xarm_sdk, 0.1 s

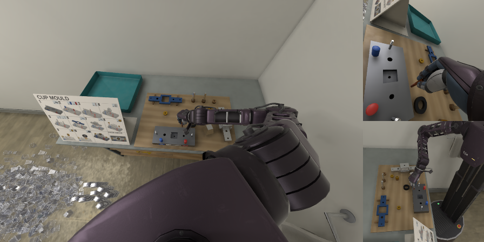R 377 -181 122, 0 0 -100, 97 25 0, 0, tips 12 33 104, 20 46 106, 5 41 105, -8 34 50, -18 34 45. Base. Head -28 62. Camera 107 -33 722, 42 -22 -88, -47 -88 0
arm.set_servo_cartesian([376.7, -180.7, 121.9, 179.9, -0.1, 104.7])
arm.set_gripper_position(0)
arm.move_thumb(12.0, 32.8, 104.1)
arm.move_index(20.1, 45.8, 105.9)
arm.move_middle(5.0, 40.8, 105.1)
arm.move_ring(-8.1, 34.4, 49.9)
arm.move_little(-17.9, 33.8, 45.0)
base.move(0.0, 0.0, 0.0)
head.move(-27.9, 62.0)

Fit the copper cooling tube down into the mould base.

arm.set_servo_cartesian([364.9, -135.6, 105.7, 179.9, -0.1, 107.2])
arm.set_gripper_position(2)
arm.move_thumb(13.2, 37.9, 102.6)
arm.move_index(18.7, 40.2, 103.9)
arm.move_middle(5.1, 41.3, 105.4)
arm.move_ring(-8.2, 34.5, 49.8)
arm.move_little(-17.7, 33.8, 44.9)
base.move(0.0, -0.1, 0.0)
